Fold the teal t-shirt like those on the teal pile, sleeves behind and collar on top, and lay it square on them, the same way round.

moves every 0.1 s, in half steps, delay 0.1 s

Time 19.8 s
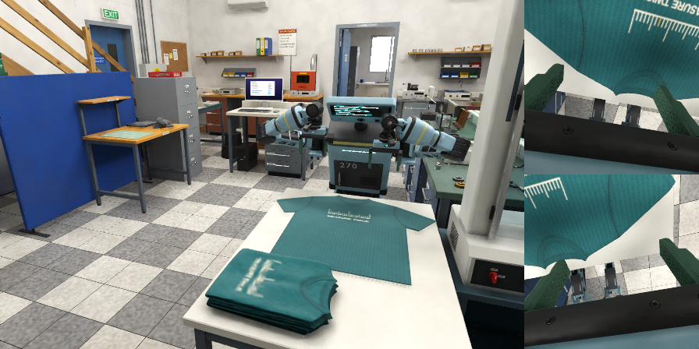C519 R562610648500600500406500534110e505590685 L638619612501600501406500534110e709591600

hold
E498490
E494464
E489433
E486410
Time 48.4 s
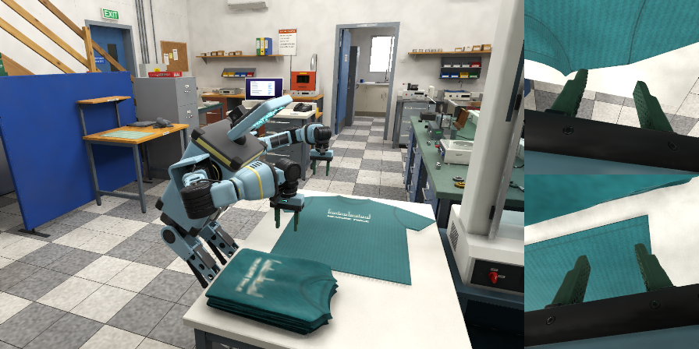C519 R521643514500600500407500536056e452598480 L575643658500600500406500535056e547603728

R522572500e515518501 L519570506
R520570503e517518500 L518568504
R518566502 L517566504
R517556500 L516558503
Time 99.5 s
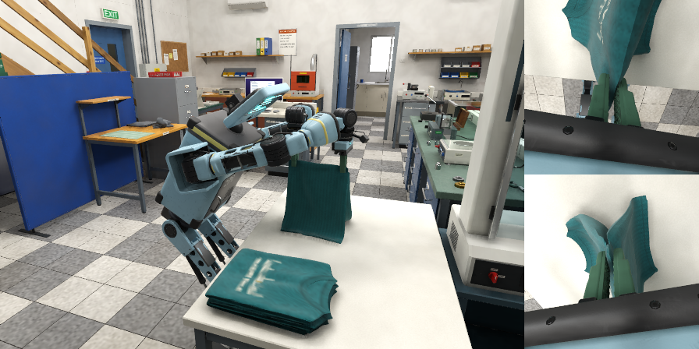C519 R580605569503600498455500411007e511574541 L534606593501600500455500411008e556573663

R502452499499502498500e492452514 L500454500e493466498
R500458500e493458511 L500460500e494470500
R498464501e493460511 L498464501e494472500
R500462500e492456514 L500462500e492468501
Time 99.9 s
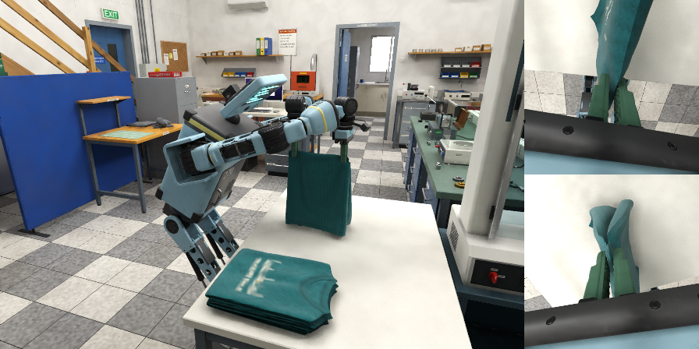C519 R580595569504600498454500411007e510564544 L534596593501600500455500411008e555567662

R500456500e491452521 L500458500e490466502
R500456500e490452525 L500456500e487466500
R500464500e490456530 L500462500e487470500
R500478500501500502500e489462534 L500474500e486478503
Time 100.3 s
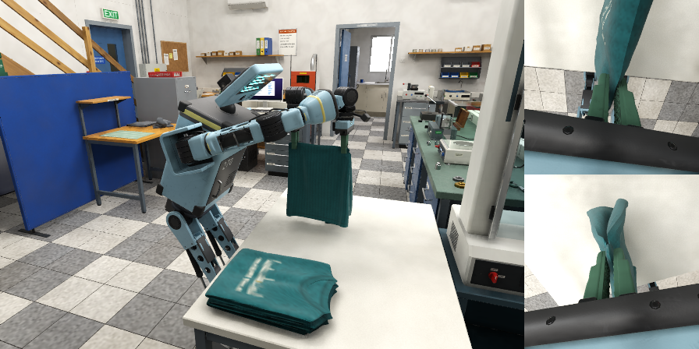C519 R580585569504600498454500411007e508554548 L534587593501600500455500411008e553559662

R502494499e494478530 L502490499e492494501
R504508499501500502500e500496517 L504504499501502502500e497510499
hold
L502496499500500500500
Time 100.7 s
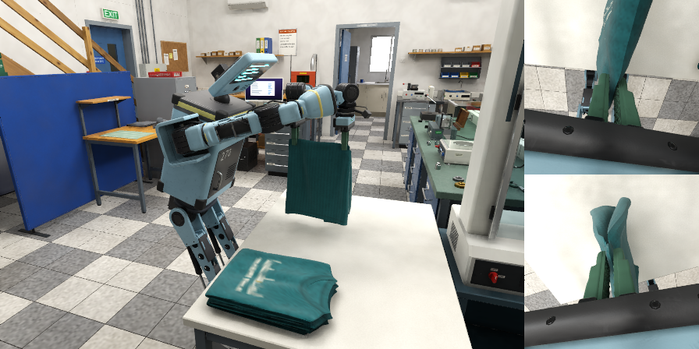C519 R581584569503600499454500411007e506549554 L534585593500600500454500411008e551558662

hold
hold
hold
R500498500
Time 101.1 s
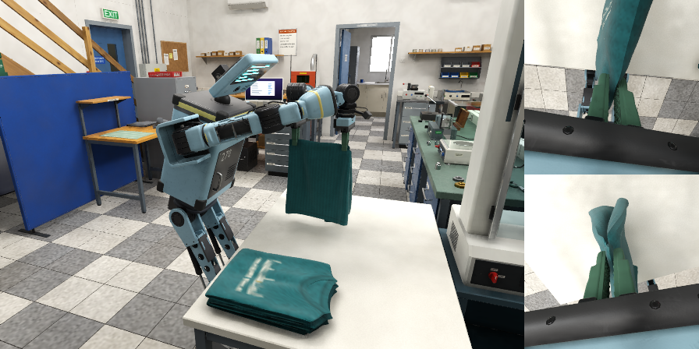C519 R581584569503600498454500411007e507549554 L534584593500600500454500411008e551558662

hold
L498498501
hold
hold
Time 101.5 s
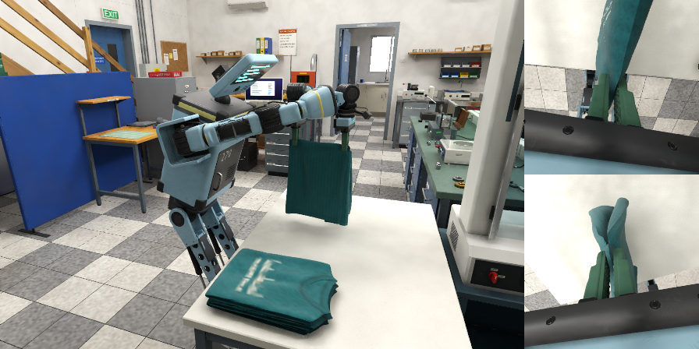C519 R581584569503600498454500411007e506549554 L534584593500600500454500411008e551558662

hold
hold
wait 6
R500498500 L500498500
R499494496502504499500 L503494503500504500500
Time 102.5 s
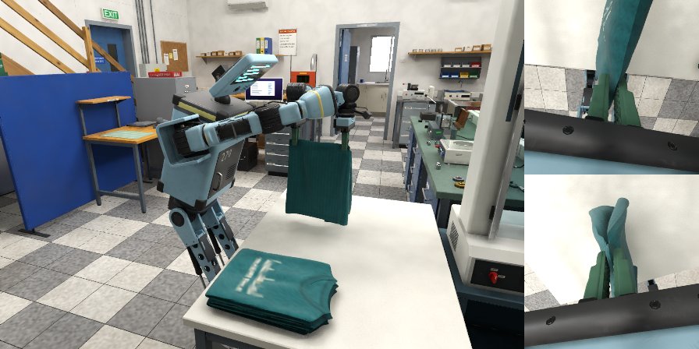C519 R581584569503600498454500411007e506549554 L534584593500600500454500411008e551558662

R496488491504510499500 L505490509502510499500e499482509
R497486486504512499500 L508488510504512499500e498474511
R497486486504514499500 L510486509503514497500e497474510
R496488489504516499500 L511488511503516497500e497478510
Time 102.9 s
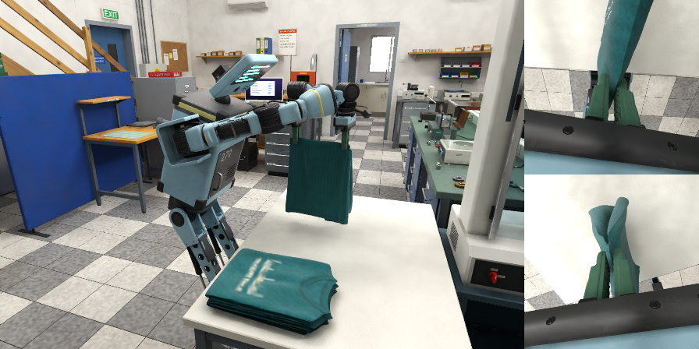C519 R580582568504600500450502414007e506548551 L535583594501600502450502414008e551555663

R495488487506516498500 L511486511503518497500e496474512
R494486485506518498500 L513486512505518496500e493468511
R494486485506518498500 L515486511505518496500e492464514
R494488485507520497500 L518486513505520496500e492466514
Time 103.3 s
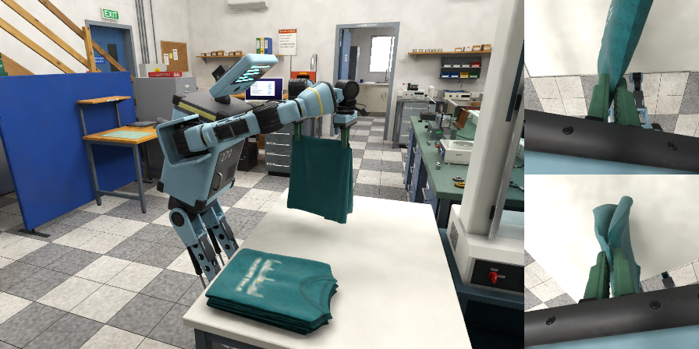C519 R579579565505600503439506421007e505547546 L538580597503600504439505421008e550549666

R494490483507522495500 L522490513507522495500e492468512
R493490481507524495500 L522490513506524493500e490466514
R492488484507524495500 L524488512506526493500e489466517
R490488485506526493500 L525488514506526493500e489466515
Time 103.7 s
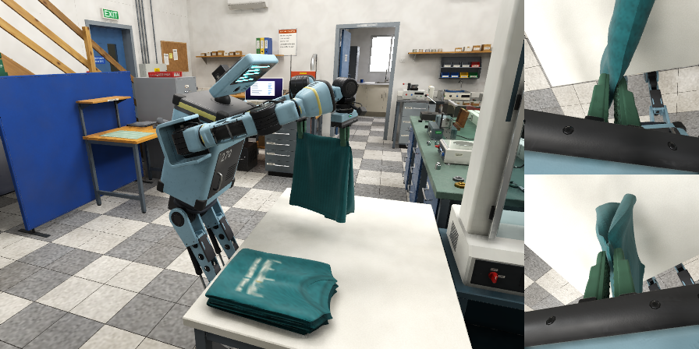C519 R578577561509599507428511432007e502547539 L542578599508599508428511432008e548542669

R490488485506526493500 L526488514504526492500e489466517
R490494485506526493500 L528492511504526492500
R488486485505526492500 L529486510505526492500
R486488486505528492500 L532488511505526492500
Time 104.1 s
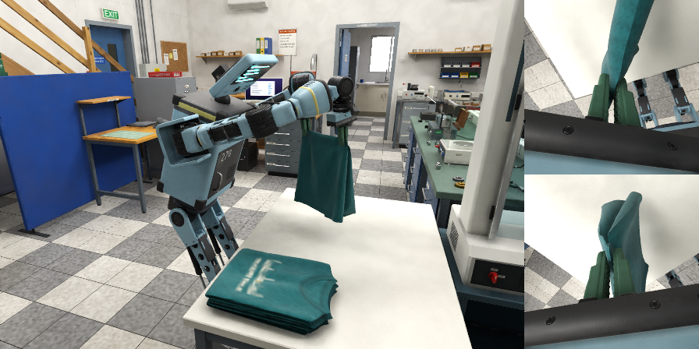C519 R576575558515598509417517447007e499547530 L548575602514599509417517447008e546536672

R487488488506528493500 L531488510505528492500
R488488490504526494500 L533488507503528490500
R488490490504526492500 L533490507503528490500
R486492490504528492500 L533492507504528492500
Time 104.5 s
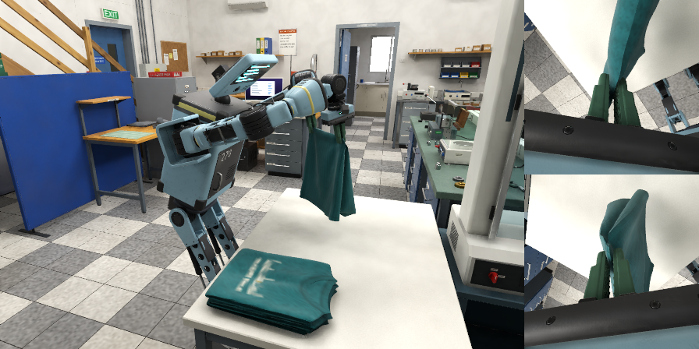C519 R573572555522597508409524466007e495547522 L555573604522597508409524466008e546536674

R485492493502528493500 L534494506502528493500
R487492494502528493500 L536494504501528491500
R488494496502526493500 L534492504501526491500
R487494499502526493500e494498489 L533492503502526493500e484464521
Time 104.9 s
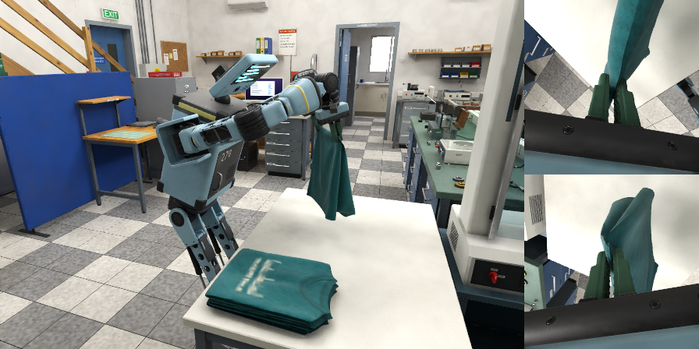C519 R570571553529596504406530486007e491547516 L562572605529596504405529486008e547537678

R487492499500526494500e487492488 L532492499502526493500
R487492499500524494500 L530490500499524492500
R487498499500522494500 L530498500500522494500
R490488502500522494500 L529488498499522492500
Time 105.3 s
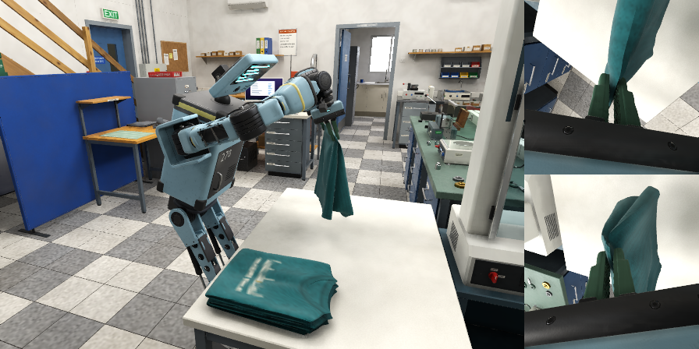C519 R567570553534594499406534504007e488546514 L569571605534594499406534504008e546534681

R488494502500522494500 L526494496500522494500
R490496502498520494500 L525496497498520494500
R490494502499518496500 L523496498498518494500
R491494505499516496500 L522496496500516494500e500502511
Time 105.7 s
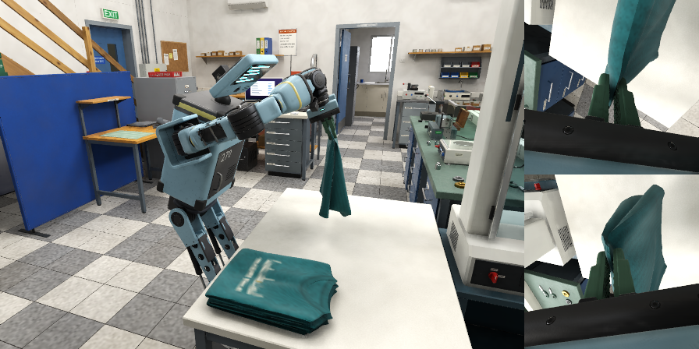C519 R565568553538592492410539518007e487544513 L575569605538592492409538518007e546536683

R493496505499516496500 L519496495500516496500e498498507
R493496503500514496500 L518494496499514496500
R494496502500512496500 L516496496499512496500
R496500501499508498500 L508500499499508498500
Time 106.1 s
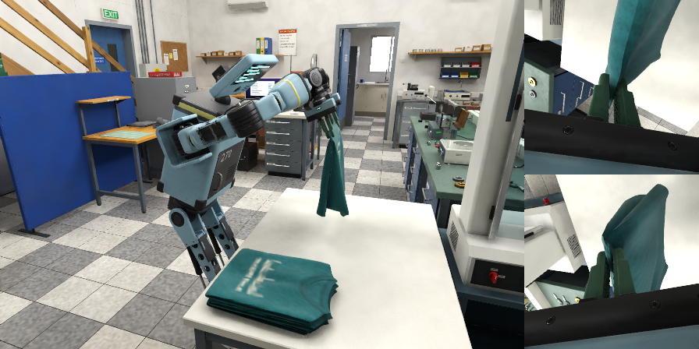C519 R563567554539591487413541528007e486543513 L580568604540591487413542528007e546536685

hold
R500498500 L500498500
hold
hold
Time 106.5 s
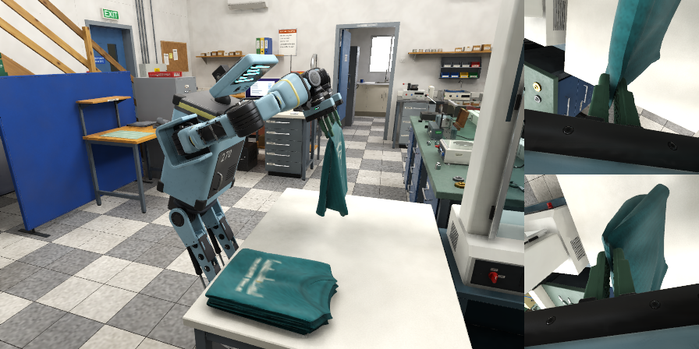C519 R563567554540591486415542531007e486542513 L581568604540591485415542531007e547536685

B500499500
B499497500
B498494500
B498490500
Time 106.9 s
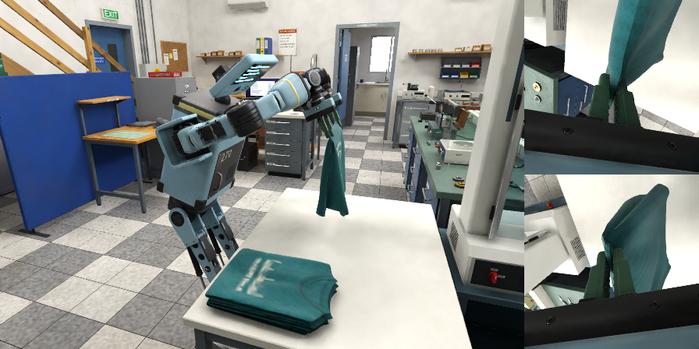C519 R563567554540591486415542531007e486542513 L581568603540591485415542531007e546536685

B498487500
B497485500
B496483500
B496481500
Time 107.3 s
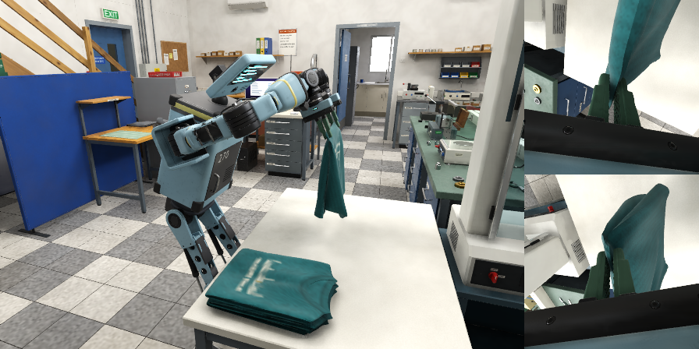C519 R560567549540591486415542531007e483542508 L578568598540591485415542531007e544536680

B495478500
B495475500
B494473500
L499500498 B494472500
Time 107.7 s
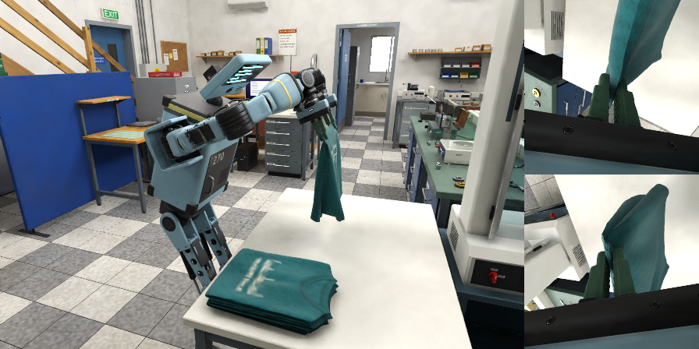C519 R555567541540591486415542531007e478542500 L572568591540591485415542531007e538536672

B493470499
B493468499
B493466500
B493464500
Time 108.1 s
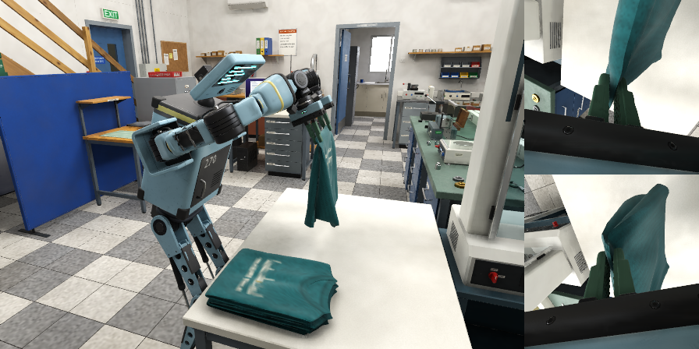C519 R547567530540591485415542531007e470542489 L565568579540591485415542531007e531536661

B492463500
B492462500
B491462500
B491461500
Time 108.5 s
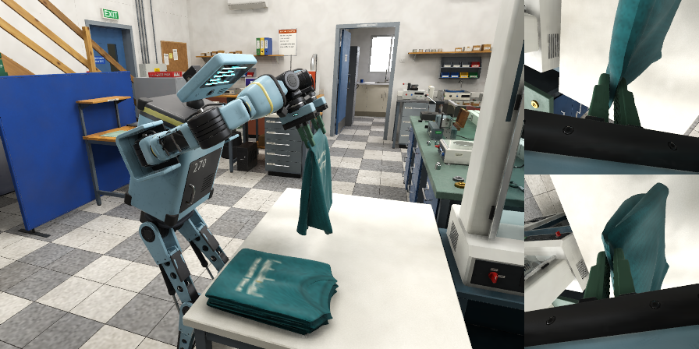C519 R539567516540591486415542531007e462542475 L556568565540591485415542531007e523536647

B491460500
B492460500
B492460499
B491460499
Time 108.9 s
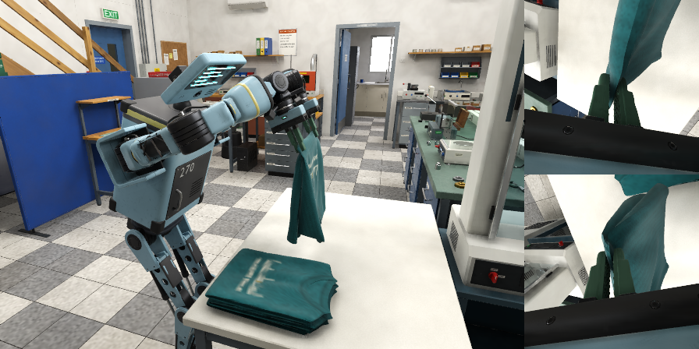C519 R529567501540591486415542531007e452542461 L547568551540591485415542531007e513536633

B491460500
B492461500
B492462500
B492462500
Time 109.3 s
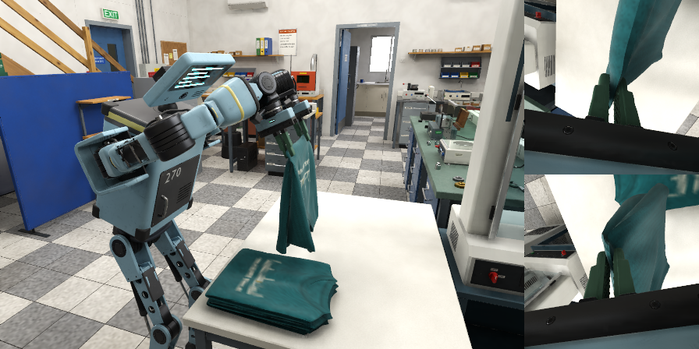C519 R519567486540591486415542531007e442542446 L537568536540591485415542531007e503536618

B492463500
B492465500
B492466500
B493467500
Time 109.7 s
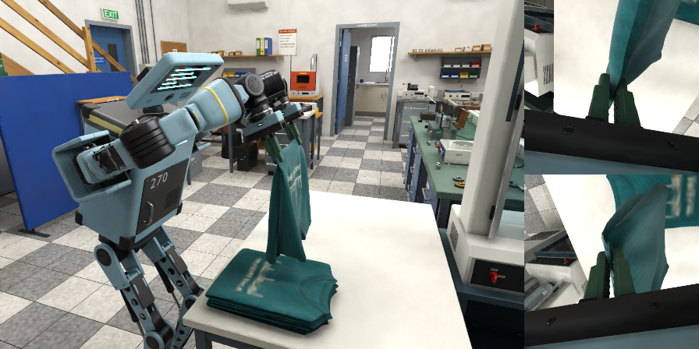C519 R510567472540591486415542531007e434542432 L528568522540591485415542531007e495536604

B494469500
B494472500
B494474499
B495476499
